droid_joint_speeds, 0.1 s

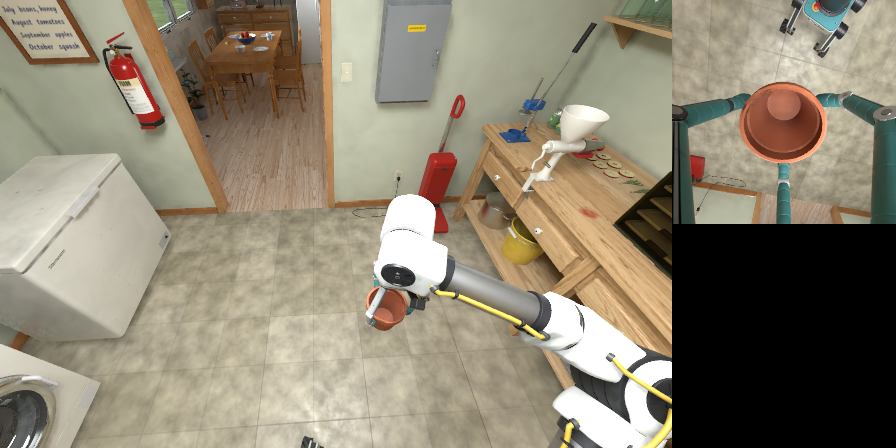R joints 134 29 -82 105 129 -105 -6, 461 -43 289, 0 0 -100, -1 100 0, 83, tips 0 -49 199, 41 24 199, -42 23 199. Torso joints 270. Base. Head 13 47. Camera 150 2 894, 67 16 -73, 22 -97 -1

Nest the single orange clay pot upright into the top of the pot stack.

[0.01, -0.04, 0.00, -0.02, 0.00, 0.00, 0.02, 0.61, 0.000, 0.000, 0.000, 0.000, 0.000, 0.000, 0.000, 0.000, 0.000, 0.000, 0.006, -0.088, -0.18, 0.00, 0.00]
